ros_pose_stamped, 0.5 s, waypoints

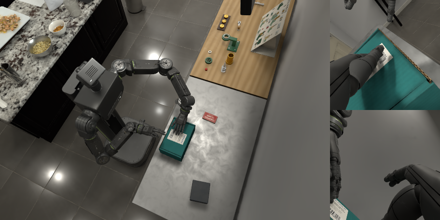R 472 -57 169, 88 -1 -48, 48 10 87, 81, tips 12 -10 103, 20 89 104, 5 89 105, -8 34 56, -18 33 50. L 549 79 101, 0 -5 -100, 6 100 -5, 17, tips 47 -87 63, 22 -116 87, 3 -117 97, -14 -116 87, -33 -104 71. Base. Camera 801 -444 1549, -24 36 -90, 91 40 -9
right_pose: {position: {x: 0.4718, y: -0.0574, z: 0.1691}, orientation: {x: 0.580, y: 0.636, z: 0.339, w: 0.380}}
right_gripper: {position: 0.0806}
right_thumb: {thumb_x: 0.0124, thumb_y: -0.0096, thumb_z: 0.1033}
right_index: {index_x: 0.0200, index_y: 0.0886, index_z: 0.1045}
right_middle: {middle_x: 0.0054, middle_y: 0.0891, middle_z: 0.1054}
right_ring: {ring_x: -0.0082, ring_y: 0.0336, ring_z: 0.0556}
right_little: {little_x: -0.0176, little_y: 0.0330, little_z: 0.0502}
left_pose: {position: {x: 0.5493, y: 0.0790, z: 0.1010}, orientation: {x: 0.028, y: 0.999, z: -0.025, w: 0.002}}
left_gripper: {position: 0.0170}
left_thumb: {thumb_x: 0.0472, thumb_y: -0.0869, thumb_z: 0.0626}
left_index: {index_x: 0.0220, index_y: -0.1162, index_z: 0.0866}
left_middle: {middle_x: 0.0032, middle_y: -0.1169, middle_z: 0.0974}
left_ring: {ring_x: -0.0140, ring_y: -0.1165, ring_z: 0.0871}
left_little: {little_x: -0.0334, little_y: -0.1043, little_z: 0.0705}
base: {forward: 0.0000, left: 0.0000, turn_left: 0.000}

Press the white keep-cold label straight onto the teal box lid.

right_pose: {position: {x: 0.4641, y: -0.1553, z: 0.2061}, orientation: {x: 0.524, y: 0.607, z: 0.434, w: 0.411}}
right_thumb: {thumb_x: 0.0124, thumb_y: -0.0107, thumb_z: 0.1029}
right_index: {index_x: 0.0200, index_y: 0.0887, index_z: 0.1044}
right_middle: {middle_x: 0.0053, middle_y: 0.0899, middle_z: 0.1053}
right_little: {little_x: -0.0173, little_y: 0.0331, little_z: 0.0503}
left_pose: {position: {x: 0.5123, y: 0.0767, z: 0.0713}, orientation: {x: -0.038, y: 0.999, z: -0.036, w: 0.000}}
left_gripper: {position: 0.0193}
left_thumb: {thumb_x: 0.0471, thumb_y: -0.0869, thumb_z: 0.0625}
left_index: {index_x: 0.0220, index_y: -0.1191, index_z: 0.0826}
left_middle: {middle_x: 0.0050, middle_y: -0.1209, middle_z: 0.0933}
left_ring: {ring_x: -0.0149, ring_y: -0.1214, ring_z: 0.0818}
left_little: {little_x: -0.0336, little_y: -0.1043, little_z: 0.0707}
